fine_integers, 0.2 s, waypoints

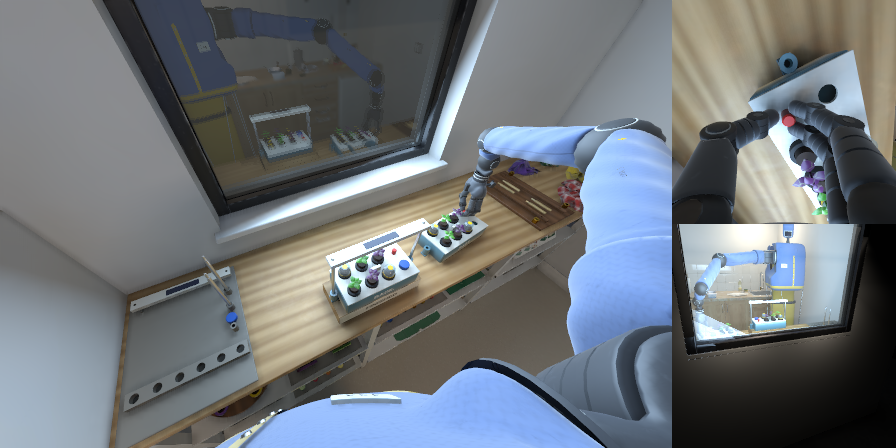R 793 -793 98, -6 0 -100, -99 15 6, 11, tips 0 -18 176, 15 15 178, -15 16 177. Base. Camera 136 -27 884, 66 -14 -74, -21 -98 -1
79325,-79253,9840,20214,-23471,-638,1065,0,-1766,17604,1517,1488,17782,-1517,1610,17748,0,0,0

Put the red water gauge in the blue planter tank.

79326,-79263,9852,20212,-23473,-637,2280,0,-2239,17602,1517,2388,17782,-1517,2255,17751,-1,-16,-3
